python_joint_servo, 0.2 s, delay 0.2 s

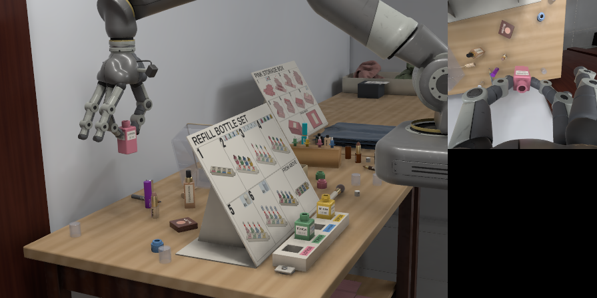R joints -16 47 0 57 -25 88 -89, 739 198 247, 1 3 -100, 21 98 3, 27, tips 0 -27 175, 30 106 171, 0 23 177, -30 101 174. Torso joints 748. Base. Camera -165 1381 543, 46 -85 -24, -88 -47 -3
arm.servo_j([-0.272, 0.828, 0.004, 1.002, -0.429, 1.540, -1.545])
arm.gripper.move(0.027)
arm.move_thumb(0.000, -0.027, 0.175)
arm.move_index(0.030, 0.106, 0.171)
arm.move_middle(0.000, 0.023, 0.177)
arm.move_ring(-0.030, 0.101, 0.174)
torso.move(0.748)
base.move(0.000, 0.000, 0.000)

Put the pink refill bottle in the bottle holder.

arm.servo_j([-0.299, 0.607, 0.060, 1.219, -0.465, 1.561, -1.696])
arm.gripper.move(0.012)
arm.move_thumb(0.000, 0.000, 0.164)
arm.move_index(0.030, 0.098, 0.175)
arm.move_middle(0.000, -0.017, 0.157)
arm.move_ring(-0.030, 0.095, 0.176)
